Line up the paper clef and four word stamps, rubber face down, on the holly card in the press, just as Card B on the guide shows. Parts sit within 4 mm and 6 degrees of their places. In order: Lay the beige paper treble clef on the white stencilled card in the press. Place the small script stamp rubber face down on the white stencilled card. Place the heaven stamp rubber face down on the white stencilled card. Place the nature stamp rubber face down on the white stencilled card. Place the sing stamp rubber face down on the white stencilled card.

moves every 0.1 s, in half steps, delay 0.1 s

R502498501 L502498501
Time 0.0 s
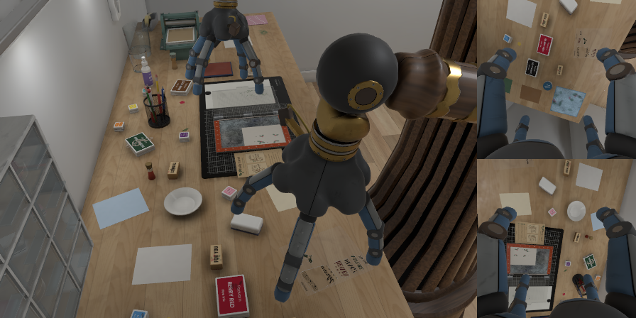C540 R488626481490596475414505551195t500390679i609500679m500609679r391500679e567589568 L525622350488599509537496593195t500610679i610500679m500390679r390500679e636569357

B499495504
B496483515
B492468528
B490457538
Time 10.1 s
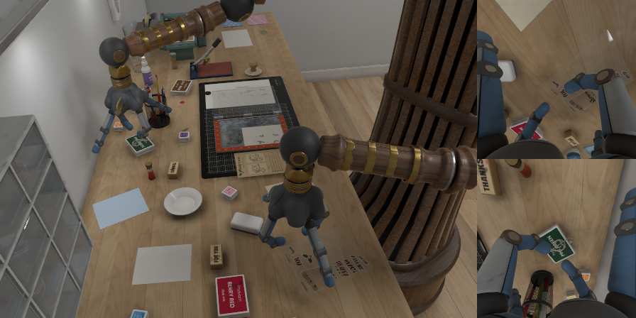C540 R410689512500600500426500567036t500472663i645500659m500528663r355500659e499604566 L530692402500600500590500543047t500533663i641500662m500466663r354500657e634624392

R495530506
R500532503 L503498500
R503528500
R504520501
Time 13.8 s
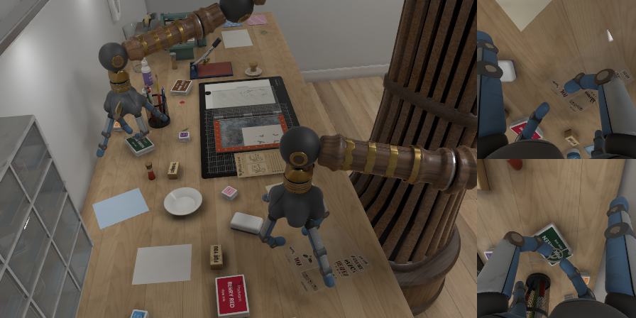C540 R408691513499600500426500567026t500477662i630500670m500523662r370500670e499604564 L530692402500600500590500543047t500533663i641500662m500466663r354500657e634624391

hold
R503496500
hold
hold
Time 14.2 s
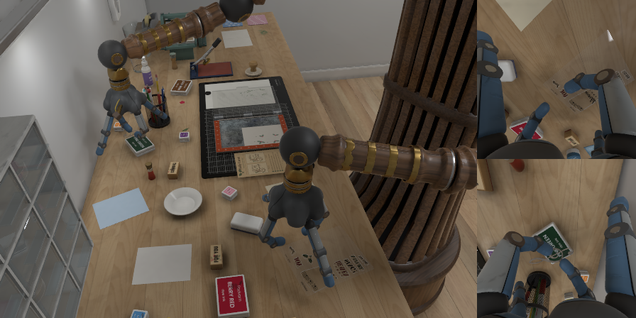C540 R408690513500600500426500567026t500477662i630500670m500523662r370500670e499604564 L529692402500600500590500543047t500533663i641500662m500466663r354500657e634624392

R504496501
R504494501
hold
hold
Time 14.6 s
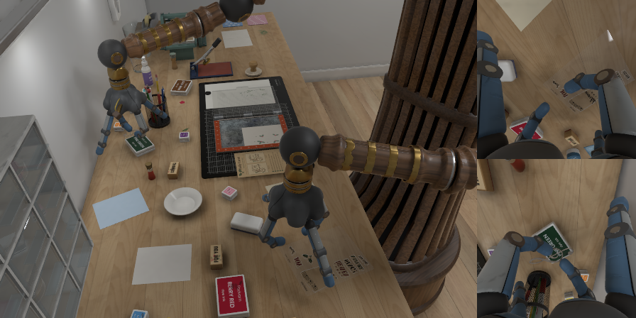C540 R408690513500600500426500567026t500477662i630500670m500523662r370500670e499604565 L530692402500600500590500543047t500533663i641500662m500466663r354500657e634624391

hold
R523478502499492502500t500502499i503500498m500497499r497500498e504506525
R544460505499486504500i504500497r496500497
R556458509498478509500t500501499i506500496m500498499r494500496
R562462506496468512500i506500495r494500495
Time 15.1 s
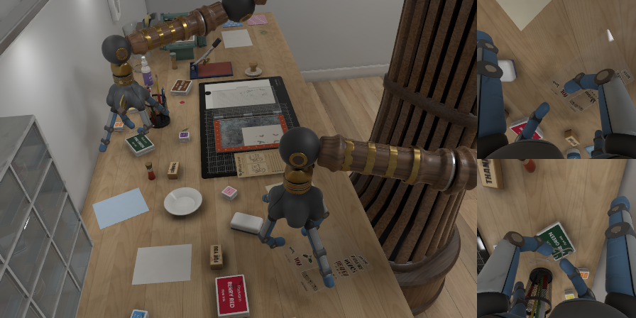C540 R411687513499600500423499564026t500477662i631500670m500523663r369500670e501607572 L529693402500600500590500543047t500533663i641500662m500466663r354500657e634624391

R568466505497464515500i507500495m501499499r493500494
R578470505497460518500t500501500i506500495r494500495e557546567
R585472506499456522500i502500498r499500499e563544569
R590476506501454523500i501500499m500499500r499500500e570544564
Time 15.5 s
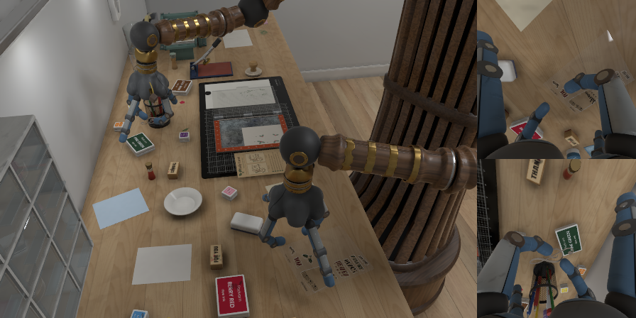C540 R426678515486599495409489540026t500477662i638500664m500523663r362500664e514619588 L530692402500600500590500543047t500533663i641500662m500466663r354500657e634624392

R592480506502452524500e575542560
R592484506507450525500i501500499r499500499e575536557
R595486506509450524500i501500499r498500498e570526557
R596490504511450523500e563512559
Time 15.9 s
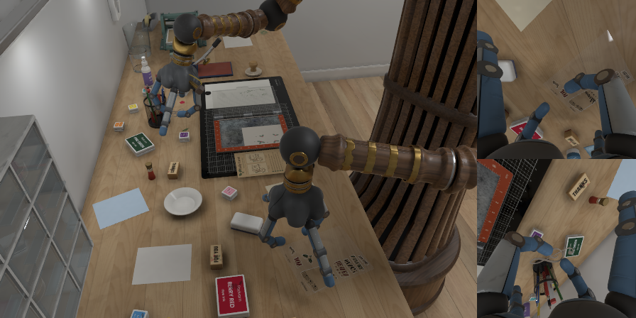C540 R443674516472595490404473510026t500477663i639500663m500523663r361500664e531628603 L530692402500600500590500543047t500533663i641500662m500466663r354500657e634624392

R595492503512450521500i502500499e551498562
R595496506516450519500e535484563
R594498507518450516500e520472564
R592500506521450513500i502500498e503460560
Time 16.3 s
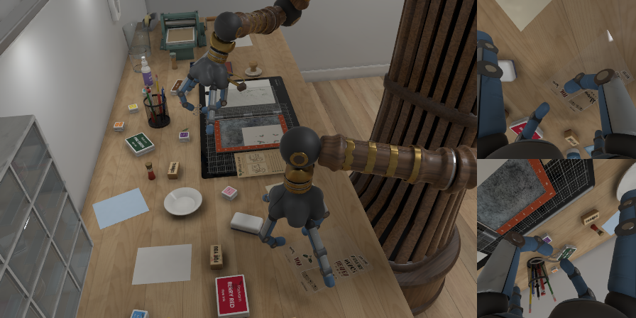C540 R463672516459590484414457472026t500477663i641500662m500523663r359500662e544629617 L530692402500600500590500543047t500533663i641500662m500466663r354500657e634624391

R591502505522450511500e489454552
R589506504524448508500m499498499
R589508504526448505500
R588508502526448499500
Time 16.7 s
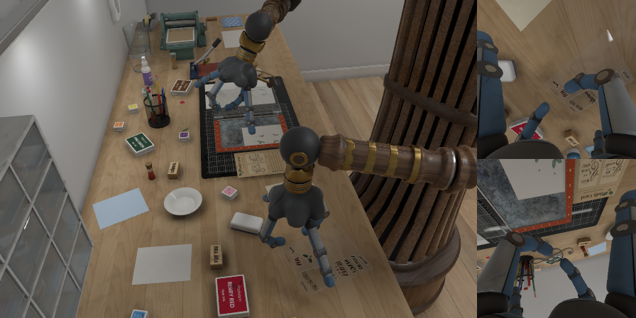C540 R485673517456588482441457432026t500477663i640500663m500523663r359500662e544619630 L530692402500600500590500543047t500533663i641500662m500466663r354500657e633624392

R583510502525448496500
R578514503526446492500m501498499
R575518503526446489500
R570520502525446486500
